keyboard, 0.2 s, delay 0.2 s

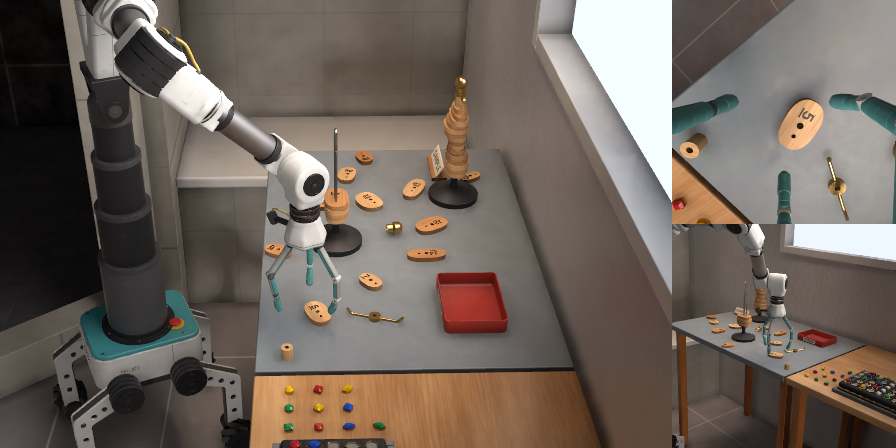R -61 1231 1623, 0 100 0, 90 0 43, 108, tips 0 -60 199, 52 30 200, -52 30 200. Base. Camera 1285, 0 54 84, 100 0 0

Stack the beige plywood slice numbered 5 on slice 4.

> d1 f16 s1 x35 thumb 0 15 -1 index -17 -11 -2 middle 17 -9 -2
